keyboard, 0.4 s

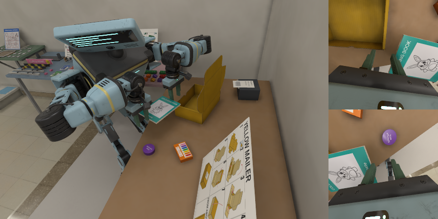R -170 583 674, -1 100 -1, -68 -1 -74, 43. L -11 584 850, 0 100 1, -68 1 -73, 43. Base. Camera 720, -7 62 78, 99 12 0

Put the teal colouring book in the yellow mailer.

L> s1 B -4 7 2.9
